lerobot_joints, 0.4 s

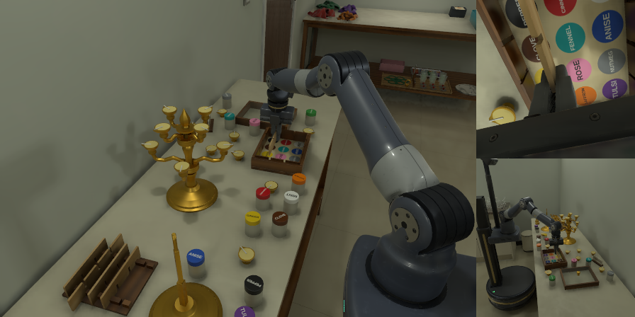R joints 52 68 40 -2 70 39, 453 -511 75, 0 -5 -100, -100 0 0, 5. Torso joints 507. Base. Camera 263 566 729, 24 -79 -57, -96 -29 0
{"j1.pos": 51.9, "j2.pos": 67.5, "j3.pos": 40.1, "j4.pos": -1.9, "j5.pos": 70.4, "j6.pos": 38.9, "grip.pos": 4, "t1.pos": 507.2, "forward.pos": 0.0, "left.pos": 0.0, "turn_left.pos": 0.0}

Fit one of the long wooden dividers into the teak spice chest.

{"j1.pos": 51.9, "j2.pos": 67.9, "j3.pos": 40.7, "j4.pos": -2.2, "j5.pos": 69.3, "j6.pos": 39.0, "grip.pos": 0, "t1.pos": 507.2, "forward.pos": -0.1, "left.pos": -0.1, "turn_left.pos": 0.0}
